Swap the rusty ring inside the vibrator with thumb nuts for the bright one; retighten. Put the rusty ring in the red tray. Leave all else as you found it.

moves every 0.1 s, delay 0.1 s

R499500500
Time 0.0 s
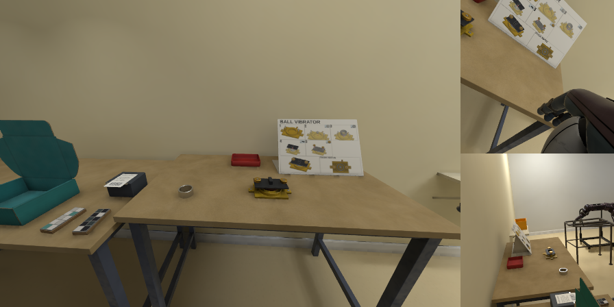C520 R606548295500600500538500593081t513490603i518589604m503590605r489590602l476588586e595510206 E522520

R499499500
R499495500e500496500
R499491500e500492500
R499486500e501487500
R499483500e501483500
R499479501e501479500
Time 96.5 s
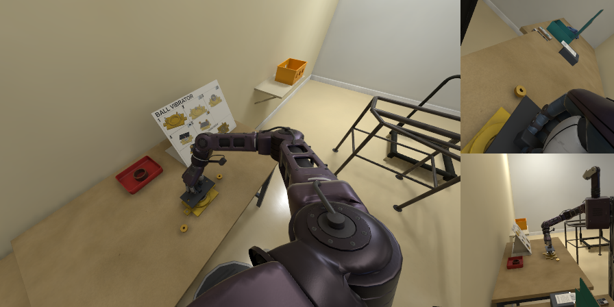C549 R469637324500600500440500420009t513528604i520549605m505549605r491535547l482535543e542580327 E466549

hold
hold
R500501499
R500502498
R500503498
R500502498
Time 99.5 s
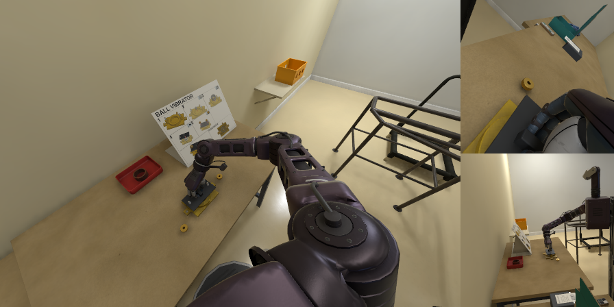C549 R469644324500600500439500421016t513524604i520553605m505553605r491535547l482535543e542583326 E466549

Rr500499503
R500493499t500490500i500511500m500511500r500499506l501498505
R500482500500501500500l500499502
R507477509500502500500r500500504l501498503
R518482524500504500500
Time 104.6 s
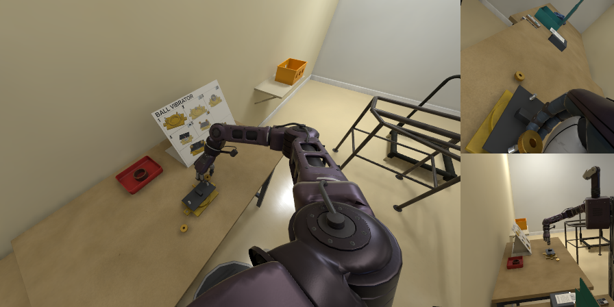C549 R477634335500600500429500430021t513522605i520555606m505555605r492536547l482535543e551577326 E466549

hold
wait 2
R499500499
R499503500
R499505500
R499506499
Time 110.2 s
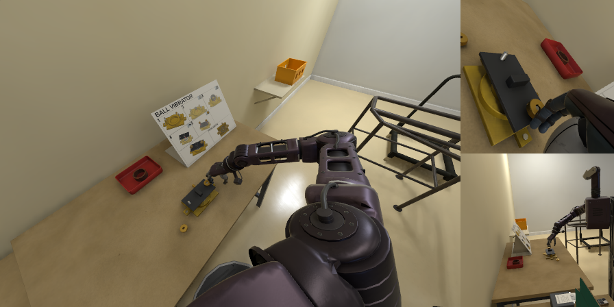C549 R488643334500600500401500517042t513511605i519562605m505568606r492533555l482533550e571575318 E466549

R486501476i502504500
R483502481i501504501m504505501
R482503490i500503501m504512503
R483503501m503514503
R489503511i499500500m502514502
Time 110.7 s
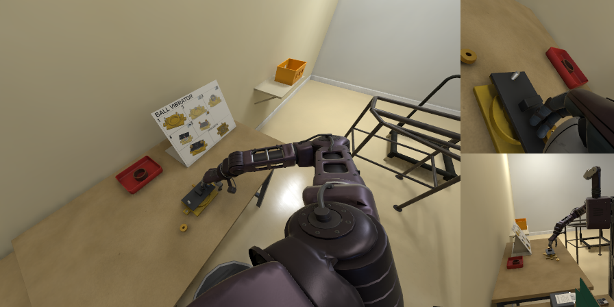C549 R482643328499600500401499517042t513511605i521568606m506563605r492533555l482533550e569578319 E466549

R496501518m500508501
R503500521m499504500
R508499522m498499500
R512499520m498497500
R516500515i498493500m499495500
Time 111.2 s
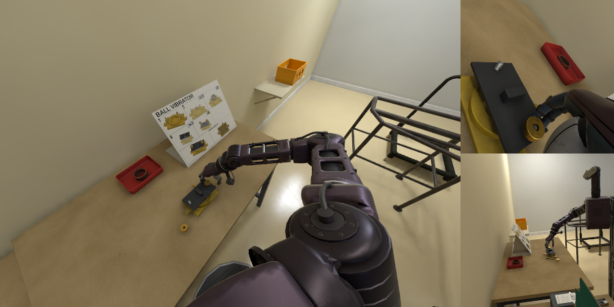C549 R483643337500600500401500516052t513511605i522576605m506574606r492533555l482533550e567577320 E466549

R517501505i498489500m499495499
R514500495i499488500m500495499
R508499487i499493500
R501500482i500497500
R496500478i501502500
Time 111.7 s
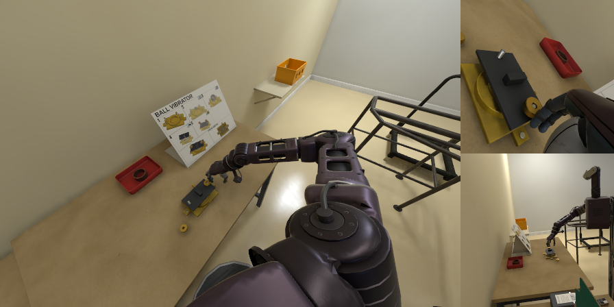C549 R488644335500600500401500517042t513511605i519563605m505568605r492533555l482533550e571575318 E466549

R491500476i501505500
R486501477i501507500
R482502481m502506502e489507504
R482503490i500501500m502512503
R484503501m502515503
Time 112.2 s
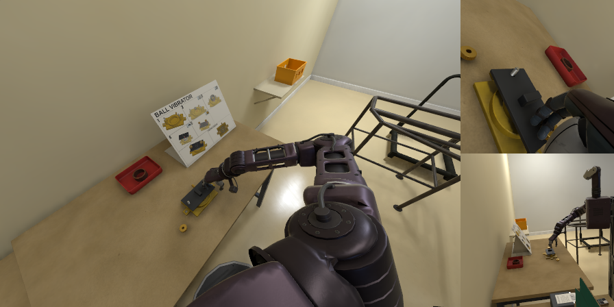C549 R483643327499600500401499517041t513511605i520568605m505560604r492533555l482533550e568578319 E466549

R490503511m501514502
R496501519m500509501
R503500522
R508499522m499499500
R512499519i499497500m499496500
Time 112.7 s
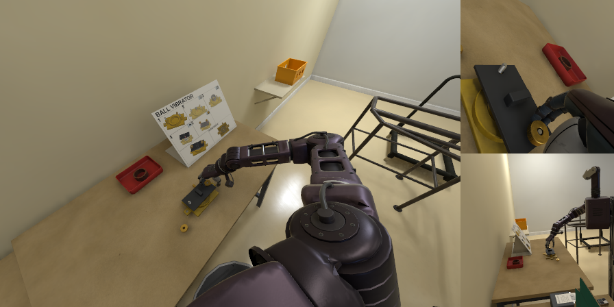C549 R482644335500600499401500516051t513511605i522574605m506575606r492533555l482533550e566577320 E466549

R515500514i498492500m499494500
R516501505i498488500m500494499
R514500496i499487500m500496499
R509499488
R502499481m500499500
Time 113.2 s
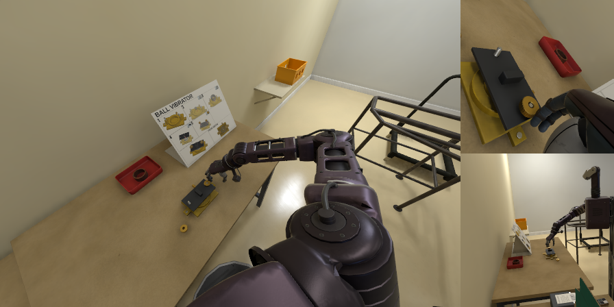C549 R488644338500600500401500517044t513511605i519565605m506568605r492533555l482533550e569575319 E466549

R496500478i500502500
R491501476i501505500
R487501477i501506500
R483502480i501506500m503506501
R481503490i500502501m502512503
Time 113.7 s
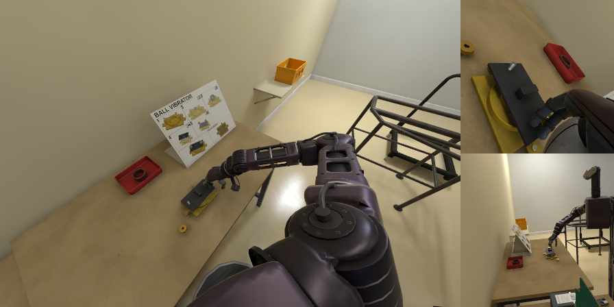C549 R484643328499600500402499518040t513511605i520568605m505558603r492533555l482533550e569577318 E466549

R483503501m502514503
R486503512i500499500m501513503
R484501520m500508501
R485500520
R490499510m499497499
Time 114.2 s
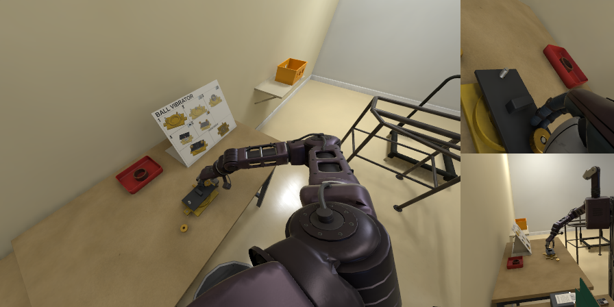C549 R478644333500600499401500517047t513511605i520568605m506574606r492533555l482533550e563579320 E466549

Rm499495499
R500499499m499495499
Rm500497500
R501500500
R512500506m500499500
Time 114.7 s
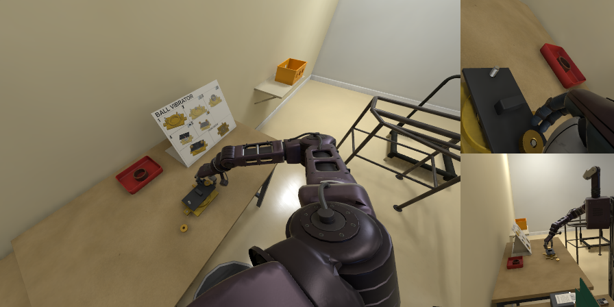C549 R477644334500600500401500517045t513511605i520568605m505568605r492533555l482533550e562580321 E466549

R524500512
R527500512
R521500507i499496500
R515500499i499491500
R511500492i500490500
